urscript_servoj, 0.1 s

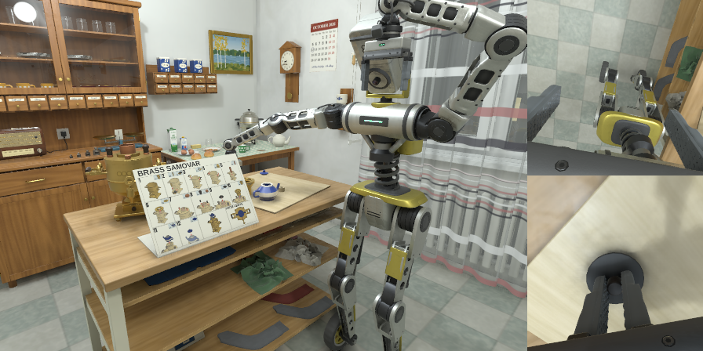R joints 65 76 -112 30 130 -63 54, 272 -727 35, 0 0 -100, -95 31 0, 15. L joints 157 34 -111 95 145 -106 58, 307 148 528, 0 0 -100, 0 -100 0, 110. Torso joints 474. Base. Camera 1133 656 524, -59 -76 -27, -79 62 -1
servoj([1.1318, 1.3210, -1.9483, 0.5270, 2.2637, -1.1051, 0.9437]) # right
rq_move(221) # right
servoj([2.7467, 0.5957, -1.9387, 1.6608, 2.5389, -1.8501, 1.0206]) # left
rq_move(0) # left
set_torso([0.474])
set_base([0.000, 0.000, 0.0000])

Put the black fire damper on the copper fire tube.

servoj([1.1758, 1.3492, -1.9511, 0.5689, 2.2184, -1.1131, 0.9681]) # right
rq_move(255) # right
servoj([2.7474, 0.5972, -1.9387, 1.6622, 2.5389, -1.8501, 1.0208]) # left
